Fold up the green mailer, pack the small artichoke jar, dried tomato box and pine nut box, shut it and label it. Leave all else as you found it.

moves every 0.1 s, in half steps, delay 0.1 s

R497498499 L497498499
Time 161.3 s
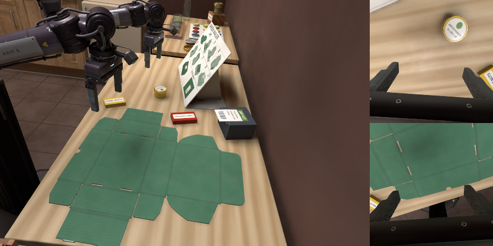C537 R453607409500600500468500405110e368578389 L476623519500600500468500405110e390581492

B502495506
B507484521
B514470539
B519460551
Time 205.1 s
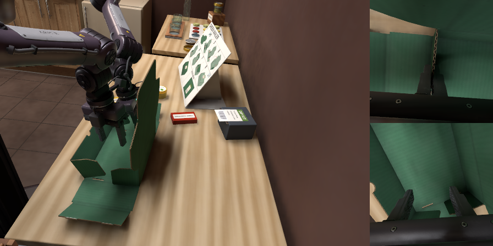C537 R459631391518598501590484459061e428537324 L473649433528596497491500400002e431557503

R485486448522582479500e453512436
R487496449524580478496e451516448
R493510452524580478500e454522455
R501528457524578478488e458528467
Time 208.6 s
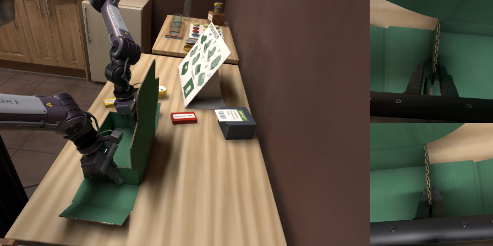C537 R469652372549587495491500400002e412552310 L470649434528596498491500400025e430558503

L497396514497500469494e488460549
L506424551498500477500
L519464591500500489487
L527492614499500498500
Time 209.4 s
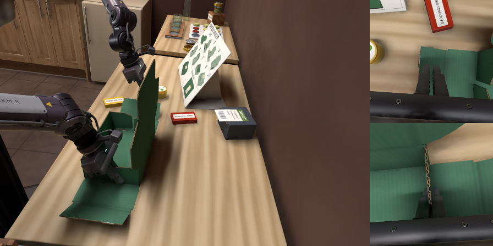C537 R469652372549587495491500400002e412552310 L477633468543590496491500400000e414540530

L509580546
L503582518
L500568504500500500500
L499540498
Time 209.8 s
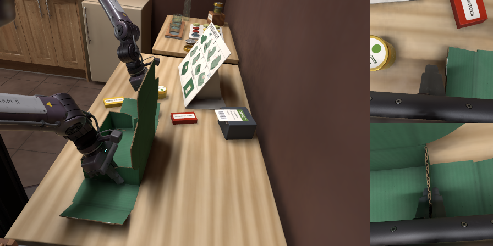C537 R469652372550587495491500400002e412552310 L479650477542591496491500400000e411543531

hold
hold
hold
L496502465485500501500
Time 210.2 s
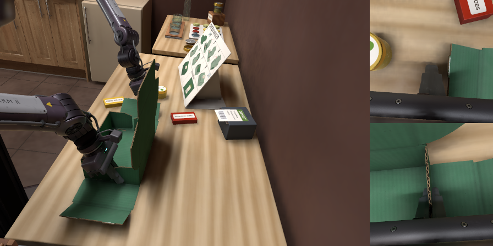C537 R469652372550587495491500400002e412552311 L479653477542591496491500400000e412545530

R497516499 L495506434469500503500e506506493
L492504426459500505500
L494498438459500505500
L494496455465500504500
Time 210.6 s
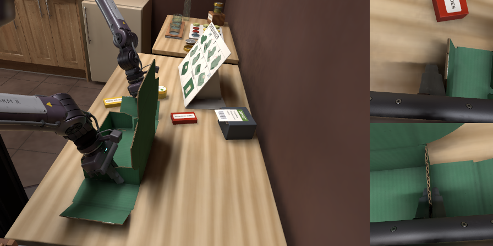C537 R469652372550587495490500400002e412552311 L478653464540588475492476403000e412546529

L498492471473500502510
L499486481485500499507
L498480490494500500520
L498468488494502502500
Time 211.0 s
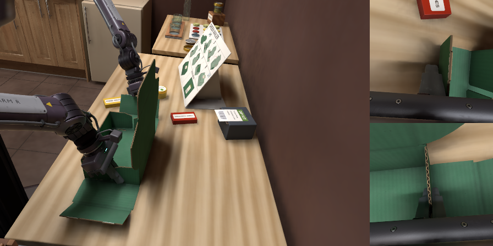C537 R469652372550587495490500400002e412552311 L478651459539583461492460409000e410547530

L497460486494502502539
L499450479494500500500
L497446469494500500540
L496450448489500500540
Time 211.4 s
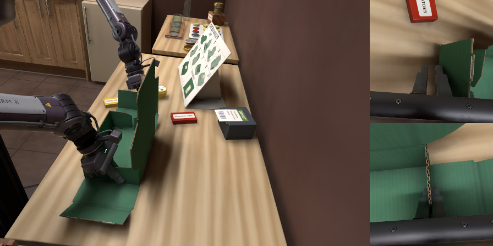C537 R469652372550587496491501400002e412552310 L477642456538582457492457410019e409543532

L494464445492500501528
L497480463494500500500
hold
L499500498500500500500
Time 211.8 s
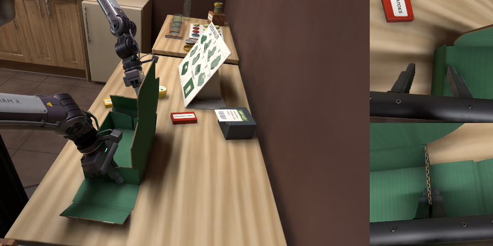C537 R469652372550587495490500400002e412552311 L476635447538579452492451413054e409543532

hold
hold
hold
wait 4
L496498467498500501500e517504489
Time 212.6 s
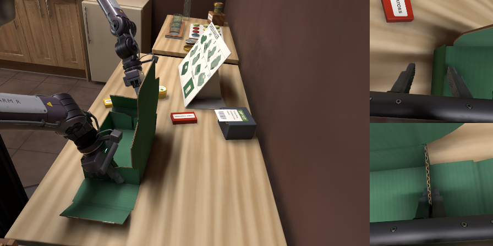C537 R469652372550587495490500400002e412552311 L476635447538579452492452413055e409543532

L493494436
L491492424504500499500
L491494431510500498497
L494506443521500499500
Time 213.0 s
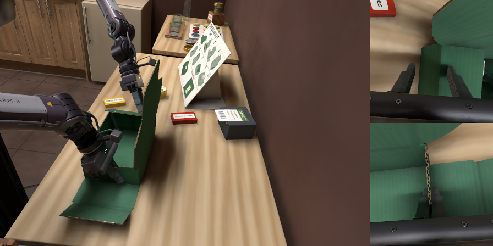C537 R469652372550587495490500400002e412552311 L475634436539580454493453412054e414546528

L495522457529502498489
L497538474533502498500
L498550488537500497487
L497546497537500497500e541524438
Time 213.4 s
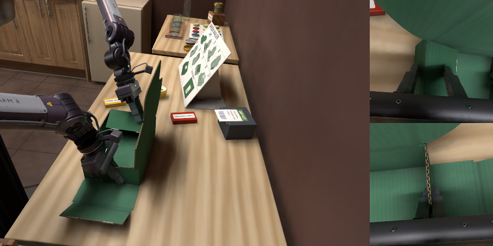C537 R469652372550587495490500400002e412552311 L475639430540587472492474404038e422551519

L495546493534502500490
L497548499528502500486
L497548499517502500476
L497554503507502502500
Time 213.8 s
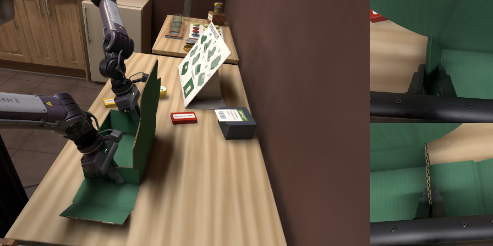C537 R469652372550587495490500401002e412552311 L475644432544590495492498400018e429555508

L498556505502502506500
L497554503500502506500
L497554503
hold
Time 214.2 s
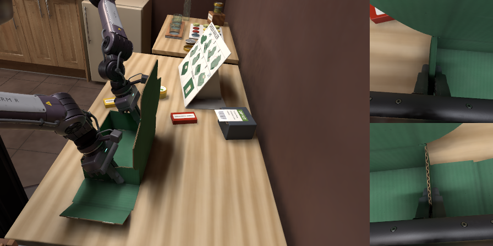C537 R469652372550586495490500401002e412552311 L475645433545589496491500400008e429555507

hold
hold
hold
hold
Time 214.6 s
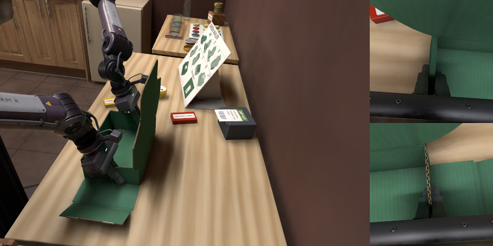C537 R469652372550586495490500401002e412552311 L475645433545589496491500400008e429556507

hold
hold
hold
hold
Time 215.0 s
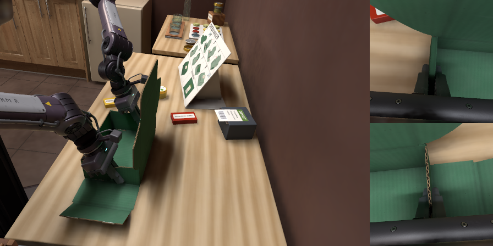C537 R469652372550586495490500401002e412552311 L475645433545589496492500400008e429556507

hold
R497520499 L496532501
R496522500 L496514501500502506512
L496510501
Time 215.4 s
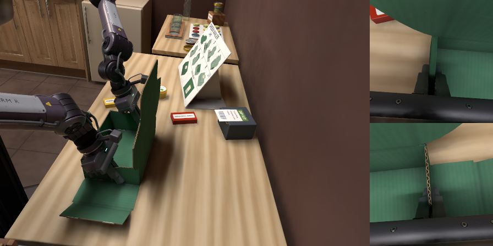C537 R469652372550586495490500400002e412552311 L475645433545589496492500400008e429556507

hold
hold
hold
hold
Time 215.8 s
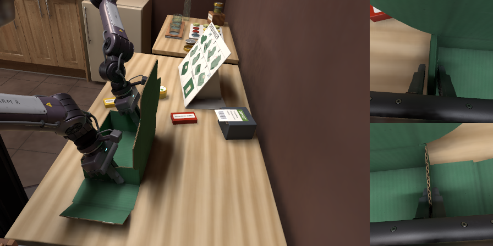C537 R469652372550586495490500400002e412552311 L475646433543590496491500400020e429556507

L501504502503500501500
L500518504507500502500e510504481
L500532506513500500500e513510472
L501524508516500498500
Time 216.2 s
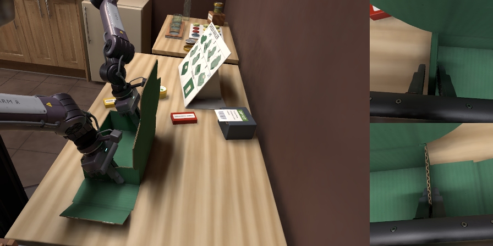C537 R469652372550586495490500400002e412552311 L475648433542591499491503400020e430556506

L502510510516498498500
L502506510
L501508508504500500500
L501516508504500500500
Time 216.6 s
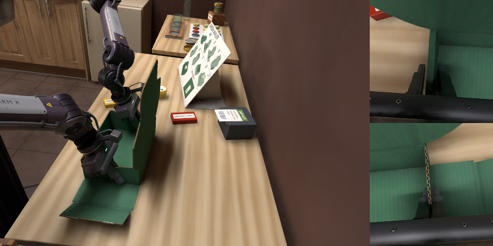C537 R469652372550586495490500400002e412552311 L475650434543590506491511401021e431558501

L501524508
L501528508504500500500
L499534509
L501536508
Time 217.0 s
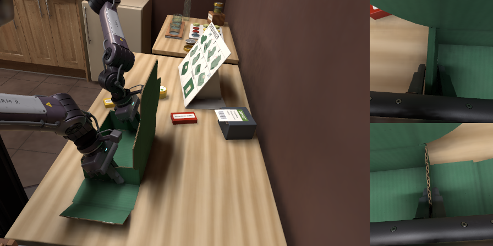C537 R469652372550586495490500400002e412552311 L475652434543590508491513401020e432559500

L501536508
hold
hold
hold
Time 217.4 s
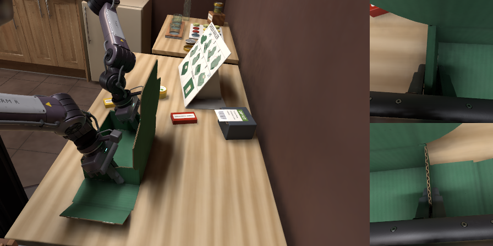C537 R469652372550586495490500400002e412552311 L475653434541591508491513401020e432560499

L505536507
L505538507
L505538507
L505538507
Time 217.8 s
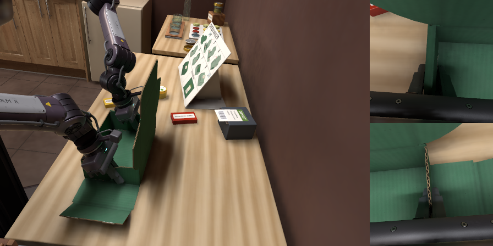C537 R469652372550586495490500400002e412552311 L474653434540591508490513401020e431560499

hold
hold
L505522507
L505508509
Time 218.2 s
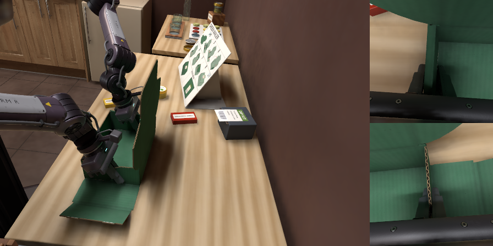C537 R469652372550586495490500400002e412552311 L474653434540591508490513401020e431560499

L505498509503500490500e501492504
L505492509503500490500
L505494509504500492500
L503496509504500494500
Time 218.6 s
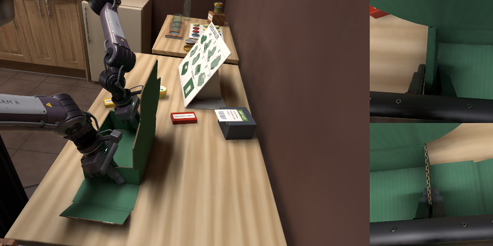C537 R469652372550586495490500400002e412552311 L475652434541591509491514401021e432560499

hold
hold
L503506507
L505516507
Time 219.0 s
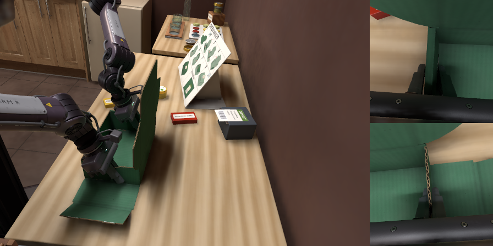C537 R469652372550586495490500400002e412552311 L475652435542590510491515402021e432560499

L503524509
L503532509
L503536509
L503536509
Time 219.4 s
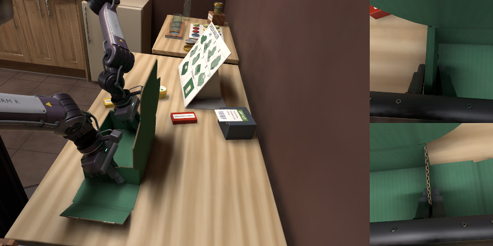C537 R469652372550586495490500400002e412552311 L475653434542590509490514402021e432560499

L504536511
hold
hold
L505538509502498493500
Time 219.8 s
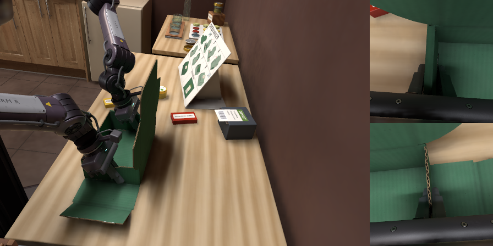C537 R469652372550586495490500400002e412552311 L474653434541591509490514402020e431560499

L505540507498498494500
L505542507
L505544507500498494500
hold
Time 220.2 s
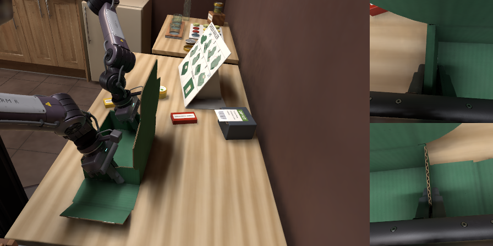C537 R469652372550586495490500400002e412552311 L474653434540591507490512401020e431560499

hold
L508542510505500490500
L510540509506500487500
L511540511508500486500
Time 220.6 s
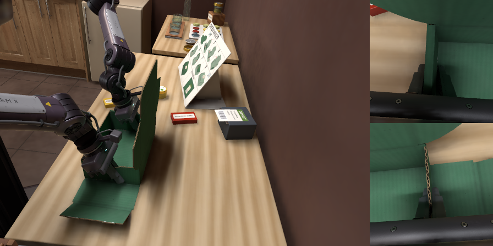C537 R469652372550586495490500400002e413552311 L474653434541591508490513401020e431560499

L511540511508500486500
hold
hold
L508538510502498489500
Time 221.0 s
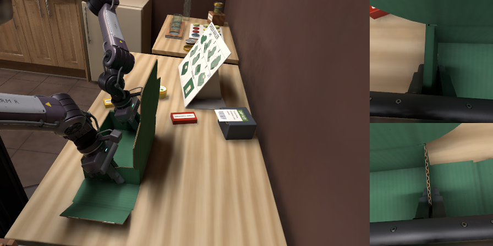C537 R469652372550586495490500400002e412552311 L475653434542590510489516402020e431561498

hold
hold
R496522500499500503523 L507536506497498491493
R495518498 L505532502491498493490
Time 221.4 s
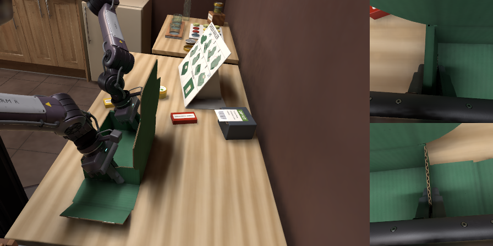C537 R469652372550586495490500400002e412552311 L475653434543590509489515402020e431560498

R485498499e500492494 L505528502487498494488e501490515
R474468499 L504524500485498495480e499488515
R465426502501500502500 L504520499485498495500
R460400496500500504495 L500516500490498495500
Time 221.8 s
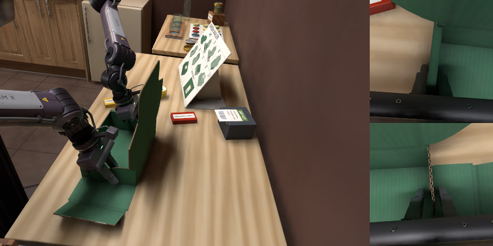C537 R465647372549587495490500400025e412550309 L475653433540592499491503400011e431558502

R470416464500500504500 L499516503496498495500
R488446428500500504489e459452447
R503476399500500504500
R512498384500500504489
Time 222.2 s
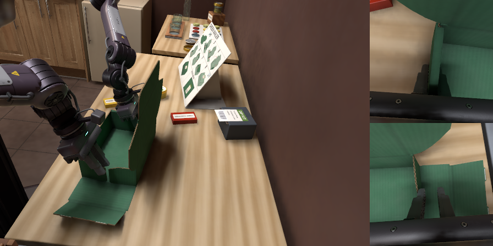C537 R460632361546589495491500400014e404542299 L475653433539592496490500400009e430557505

R517508379500500504500
R519514384501500504500 L501516502500498494500
R516540406501500504500e471490485
R512568434499500503492e498508501
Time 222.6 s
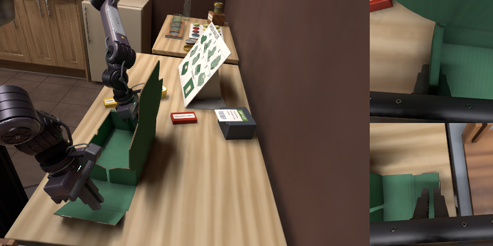C537 R464634335543590496490500400008e389536289 L475653433540592496490500400009e430557505

R507584467e516528513
R501588497502500499500e524534519
R501558536516500498500
R503522565529500498500
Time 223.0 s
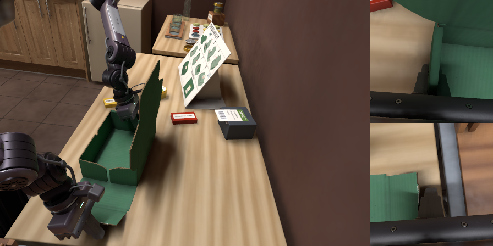C537 R465652330542591498491502400000e391540291 L475653433540592496490500400009e430557504

R502506580539498496500
R507500566541500495500
R505496547537500497500
R503492531526500497510
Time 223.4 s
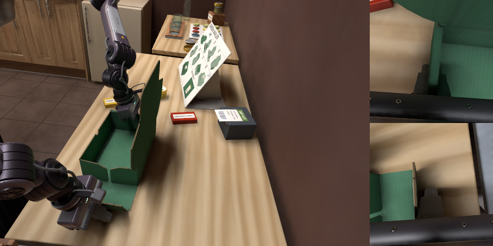C537 R467653344545586523491530405000e390543292 L475653433540592496490500400009e430557504

R501486519515500499507
R500478513508500499520
R500468513
R501458521504498500533
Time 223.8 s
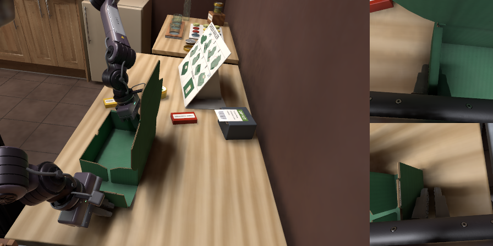C537 R467650346546583532491540409009e388543291 L475653433540592496490500400009e430557505

R502450527506500500500
R502446533508500499540
R502452551510498498536e506490500
R504464563508498499500e517496504
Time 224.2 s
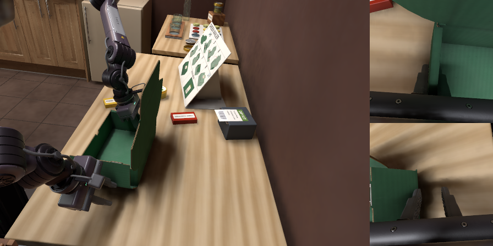C537 R467639352546581537492545411041e386540289 L475653433540592496490500401009e430557505

R507476570508500499500e526506512 L499516503
R508486572
R507492570496500501500
R504498563487500500497
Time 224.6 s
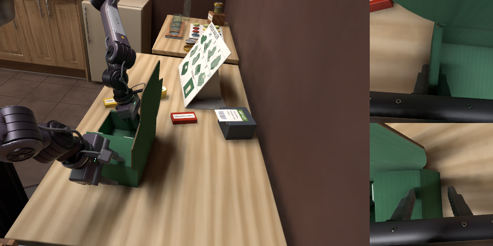C537 R469634367546579540492549413055e391540291 L475653433540592496490500400009e430557504

R502508552479500501500
R501522538472500504488
R501536521465500504500
R501544508463500503479e557520551
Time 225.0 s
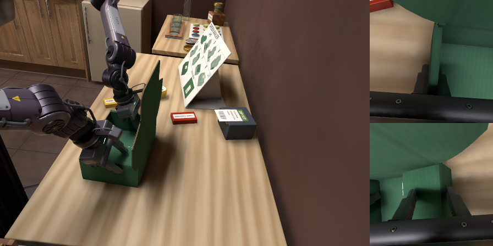C537 R470637376545586525491533406046e401545298 L475653433540592497491500400009e430557504

R498546507465498504500e557518556
R498546511470498505490
R498544505474498505485
R497546503482498504500
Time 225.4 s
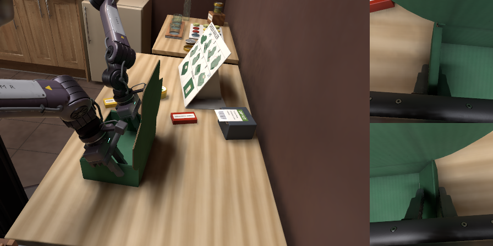C537 R470643374544590500490505401022e412548308 L475653433540592497491500400009e430557505

R496552501
R495546498501498504490
R494532496501498504490
R494524500501498504494
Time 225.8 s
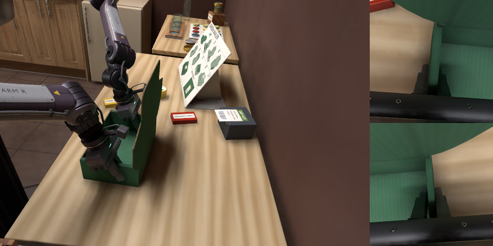C537 R470648372543590495490500401011e414550312 L475653433540592497491500400009e430557504

R494520502501498504494
hold
hold
hold
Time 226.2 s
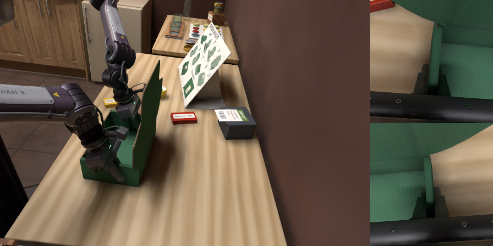C537 R470649372543590495490500400008e414550311 L475653433540592497491500400009e430557504

hold
R496512501497498503512
R496506500493498503500
R496506495487498500500
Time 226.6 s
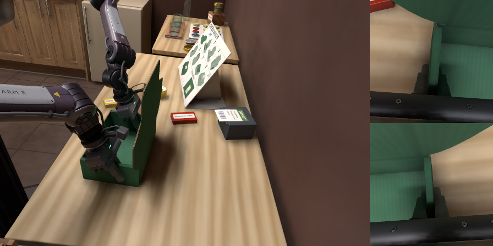C537 R470649372543590495490499400008e414550311 L475653433540592497491500400009e430557504

R498508490480500499500
R501506487480500499500
R500510487485500499500
R500518487489500500500e511506519
